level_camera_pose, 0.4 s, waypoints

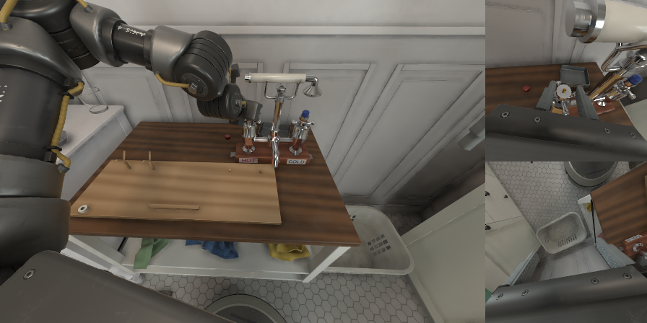R 462 187 226, 0 100 0, -96 -1 28, 110. L 25 269 505, 35 54 77, 91 0 -41, 38. Base. Head 16 44. Camera 458, 0 70 72, 100 0 0
R615547306500600500404499528110 L506567376535554577591500459038 B500500500 E500500

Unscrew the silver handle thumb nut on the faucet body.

R615547307500600500404500528110 L506568377575554539546499411038
